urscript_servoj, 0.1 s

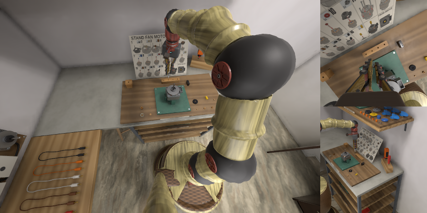R joints -15 7 19 83 0 71 32, 585 153 168, 1 0 -100, -29 -96 0, 7. Torso joints 24. Camera 42 195 677, 47 1 -88, 3 -100 0
servoj([-0.2673, 0.1279, 0.3235, 1.4425, -0.0008, 1.2376, 0.5576])
rq_move(241)
set_torso([0.024])

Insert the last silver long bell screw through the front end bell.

servoj([-0.2929, 0.0384, 0.3224, 1.5116, 0.0012, 1.2690, 0.5837])
rq_move(255)
